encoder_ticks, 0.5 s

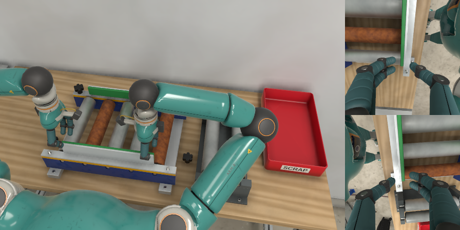R joints 145 69 -58 126 131 -103 99, 317 -115 164, 5 1 -100, 100 -1 5, 29, tips 0 -24 146, 12 22 146, -12 22 146. L joints 143 75 -56 127 -47 105 -86, 317 148 165, 4 0 -100, -100 1 -4, 29, tips 0 24 145, 12 -22 146, -12 -23 146. Torso joints 308. Base. Camera -211 -262 920, 66 10 -74, 15 -99 1
3701,2829,1387,3479,3542,875,3175,29,0,-24,146,12,22,146,-12,22,146,3680,2898,1406,3495,1512,3247,1068,29,0,24,145,12,-22,146,-12,-23,146,308,0,0,2048

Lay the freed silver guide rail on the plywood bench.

3674,2833,1380,3513,3517,901,3183,23,0,-22,145,12,21,146,-12,21,146,3649,2904,1402,3530,1486,3220,1079,23,0,22,145,12,-21,146,-12,-22,146,308,0,0,2048
